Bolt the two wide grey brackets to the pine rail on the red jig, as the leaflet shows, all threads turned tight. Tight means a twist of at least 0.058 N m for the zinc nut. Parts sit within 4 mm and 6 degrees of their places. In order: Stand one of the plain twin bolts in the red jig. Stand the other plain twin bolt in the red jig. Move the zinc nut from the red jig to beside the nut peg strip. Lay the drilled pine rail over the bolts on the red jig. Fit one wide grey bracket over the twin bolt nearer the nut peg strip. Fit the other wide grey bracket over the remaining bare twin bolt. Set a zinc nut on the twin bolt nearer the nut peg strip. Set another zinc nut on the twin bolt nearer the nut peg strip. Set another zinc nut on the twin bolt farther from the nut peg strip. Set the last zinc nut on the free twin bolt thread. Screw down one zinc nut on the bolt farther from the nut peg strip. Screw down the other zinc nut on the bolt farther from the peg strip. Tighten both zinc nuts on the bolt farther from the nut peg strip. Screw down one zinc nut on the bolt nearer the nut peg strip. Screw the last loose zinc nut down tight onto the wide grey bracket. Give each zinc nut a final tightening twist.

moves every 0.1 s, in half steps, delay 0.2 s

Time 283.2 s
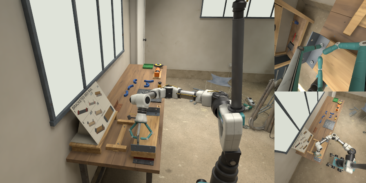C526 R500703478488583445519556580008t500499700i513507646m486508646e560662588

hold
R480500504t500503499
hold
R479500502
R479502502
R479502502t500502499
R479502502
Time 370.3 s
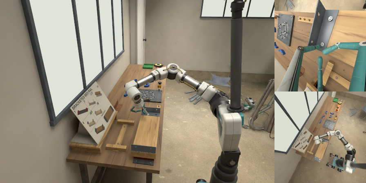C526 R512703575525583551464556426008t500499700i513507646m486508646e566618586

Rt500504499
R519498488t500505498
hold
Rt500506498
R518498486t500506498
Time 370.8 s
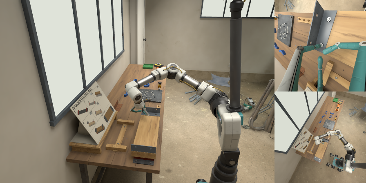C526 R512703575524583551463556426010t500497701i513507646m486508646e566618586

Rt500507498
hold
R518498486t500508498
R519498488t500508497
Rt500508497
R519500488t500508497
Rt500508497
R519500488t500508497
hold
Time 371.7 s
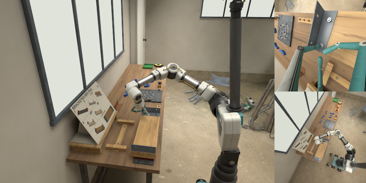C526 R513703575523583551463556426008t500499700i513507646m486508646e567618587

Rt500508497
R521500487t500508497
hold
R521500487
R521500487
R522500489499500496500
R524500490
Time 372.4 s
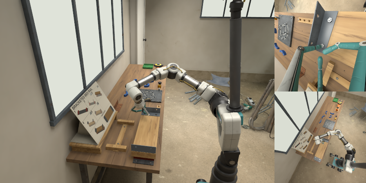C526 R513703576523583551463556426008t500501699i513507646m486508646e567618587

R525500492t500506498
R527500491
R527498491t500504499
R527496491t500502499
R520486492t500504498
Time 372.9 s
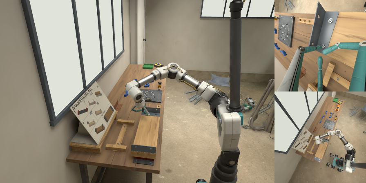C526 R513703577523583551462556426010t500503698i513507646m486508646e568617588

R502480499
R487482505
R478488509t500499501
R479494506t500496502
Rt500496502
